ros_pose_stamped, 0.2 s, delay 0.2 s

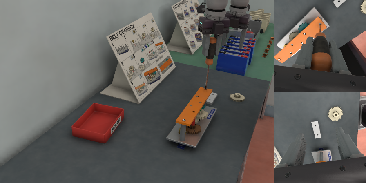R 346 -278 1081, 1 0 -100, -100 0 -1, 60. L 383 -67 1110, 0 0 -100, -78 -62 0, 30. Base. Camera 127 1055 1541, 38 -79 -47, -90 -45 2
right_pose: {position: {x: 0.3459, y: -0.2777, z: 1.0807}, orientation: {x: -0.705, y: 0.709, z: -0.004, w: 0.002}}
right_gripper: {position: 0.0605}
left_pose: {position: {x: 0.3828, y: -0.0667, z: 1.1102}, orientation: {x: 0.901, y: -0.434, z: -0.001, w: 0.001}}
left_gripper: {position: 0.0300}
base: {forward: 0.0000, left: 0.0000, turn_left: 0.000}

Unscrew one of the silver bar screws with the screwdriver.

right_pose: {position: {x: 0.3462, y: -0.2777, z: 1.0805}, orientation: {x: -0.705, y: 0.709, z: -0.004, w: 0.002}}
left_pose: {position: {x: 0.3828, y: -0.0675, z: 1.1149}, orientation: {x: 0.873, y: -0.488, z: -0.003, w: 0.000}}
left_gripper: {position: 0.0207}
base: {forward: 0.0001, left: -0.0001, turn_left: 0.000}
